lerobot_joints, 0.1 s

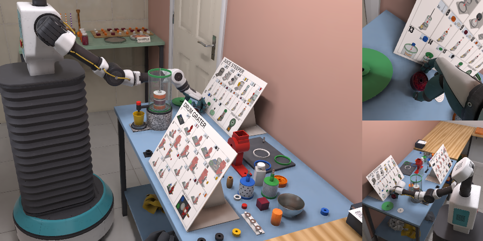R joints 47 1 43 -15 -53 25, 682 -270 19, 0 0 -100, 94 -35 0, 68, tips 15 5 124, 23 89 126, 6 88 126, -10 41 65, -21 39 60. Torso joints 331. Base. Camera -177 -1769 822, 41 79 -45, 89 -45 4
{"j1.pos": 46.9, "j2.pos": 0.5, "j3.pos": 43.2, "j4.pos": -14.7, "j5.pos": -52.7, "j6.pos": 25.4, "grip.pos": 71, "thumb_x.pos": 14.9, "thumb_y.pos": 5.2, "thumb_z.pos": 124.5, "index_x.pos": 23.4, "index_y.pos": 88.5, "index_z.pos": 125.7, "middle_x.pos": 5.9, "middle_y.pos": 88.0, "middle_z.pos": 125.6, "ring_x.pos": -10.2, "ring_y.pos": 40.7, "ring_z.pos": 65.4, "little_x.pos": -21.3, "little_y.pos": 39.5, "little_z.pos": 59.5, "t1.pos": 330.7, "forward.pos": 0.0, "left.pos": 0.0, "turn_left.pos": 0.0}

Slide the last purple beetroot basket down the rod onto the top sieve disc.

{"j1.pos": 47.1, "j2.pos": 0.5, "j3.pos": 42.3, "j4.pos": -14.9, "j5.pos": -52.0, "j6.pos": 25.6, "grip.pos": 71, "thumb_x.pos": 15.0, "thumb_y.pos": 4.9, "thumb_z.pos": 124.5, "index_x.pos": 23.3, "index_y.pos": 88.3, "index_z.pos": 125.7, "middle_x.pos": 5.9, "middle_y.pos": 88.0, "middle_z.pos": 125.6, "ring_x.pos": -10.3, "ring_y.pos": 40.8, "ring_z.pos": 65.3, "little_x.pos": -20.9, "little_y.pos": 39.5, "little_z.pos": 59.5, "t1.pos": 330.7, "forward.pos": -0.2, "left.pos": -0.2, "turn_left.pos": 0.0}
